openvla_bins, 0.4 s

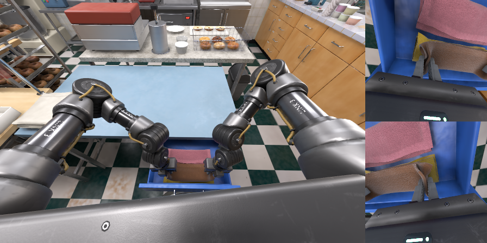R 138 251 605, -14 61 78, 99 10 9, 11. L -69 248 606, 14 61 78, 99 -7 -12, 13. Base. Head -6 54. Camera 1422, 0 -58 -81

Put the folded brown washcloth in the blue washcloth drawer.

128 135 136 129 130 126 14 128 135 137 130 125 131 17 128 128 128 128 128
